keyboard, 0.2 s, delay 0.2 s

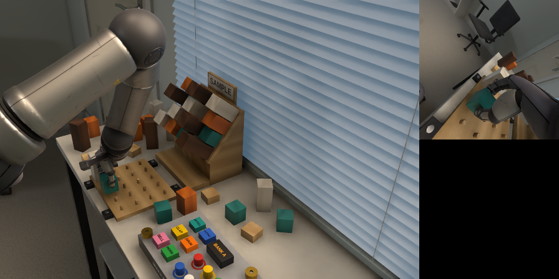R -258 615 834, 0 100 1, -54 0 84, 31, tips 13 16 104, 20 59 106, 5 59 105, -9 35 47. Base. Camera 1390, 0 51 86, 100 0 0

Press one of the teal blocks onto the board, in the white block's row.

> s1 x15
